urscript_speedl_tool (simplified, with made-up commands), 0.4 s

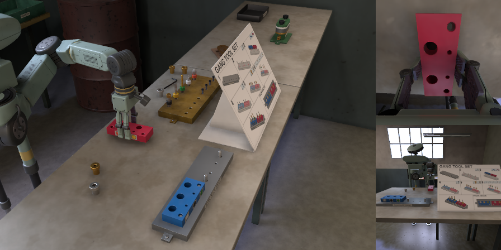R -209 728 1051, 0 100 0, -36 0 -93, 58. Base. Camera 767, -1 56 83, 100 1 0

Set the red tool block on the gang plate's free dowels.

speedl(in_tool([0.201, 0.054, -0.067, 0.00, 0.00, -0.94]), a=5)
rq_move(153)
set_base([0.000, 0.000, 0.000])
